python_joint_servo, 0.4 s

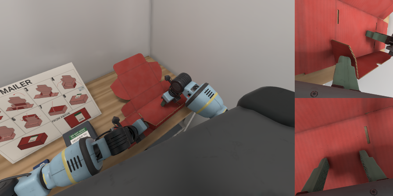R joints 35 33 -19 98 36 -87 7, 494 -323 17, 26 7 -96, 23 -97 0, 59. L joints 64 14 -85 104 22 -52 103, 388 -134 62, 36 -64 -68, 0 -73 68, 0. Torso joints 463. Base. Head -25 52. Camera 144 -30 614, 56 -26 -79, -42 -91 0
right.servo_j([0.618, 0.584, -0.328, 1.708, 0.621, -1.510, 0.122])
right.gripper.move(0.059)
left.servo_j([1.114, 0.246, -1.491, 1.815, 0.378, -0.904, 1.795])
left.gripper.move(0.000)
torso.move(0.463)
base.move(0.000, 0.000, 0.000)
head.move(-0.438, 0.906)

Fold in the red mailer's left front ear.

right.servo_j([0.614, 0.583, -0.327, 1.691, 0.624, -1.495, 0.112])
right.gripper.move(0.060)
left.servo_j([1.145, 0.079, -1.498, 1.632, 0.391, -0.889, 1.795])
head.move(-0.436, 0.906)
